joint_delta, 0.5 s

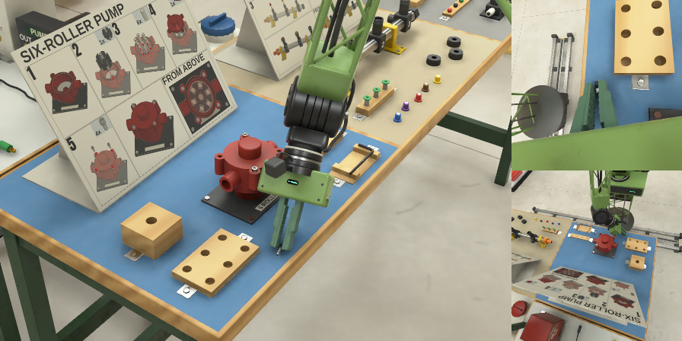R joints -2 39 128 64 44 18, 639 168 4, -15 63 -77, 97 24 0, 9. Torso joints 586. Camera 178 902 795, 46 -66 -59, -82 -58 1

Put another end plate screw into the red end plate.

R486462484409463632496
